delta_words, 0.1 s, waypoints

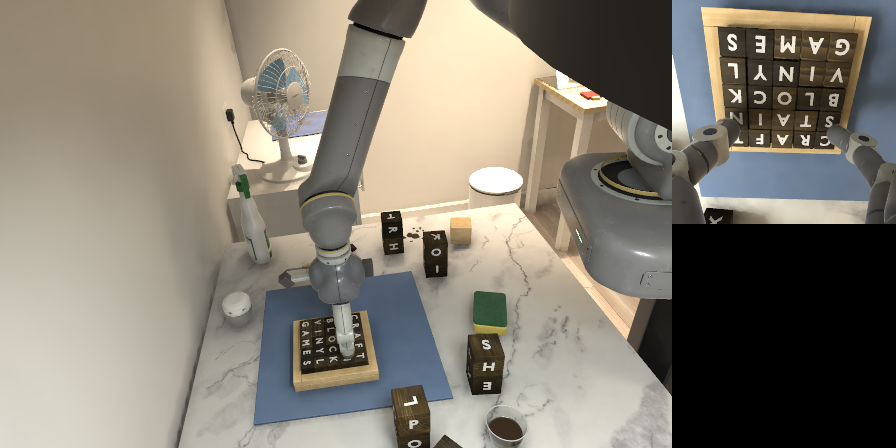R -62 640 626, -1 100 2, -8 -2 100, 86, tips 0 -56 176, 30 121 161, 0 54 178, -30 125 157. Camera 721, -7 54 84, 99 12 0

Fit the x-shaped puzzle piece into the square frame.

R up 15 tipaway 0 open 1t500500500i500504496m500500500r500501500
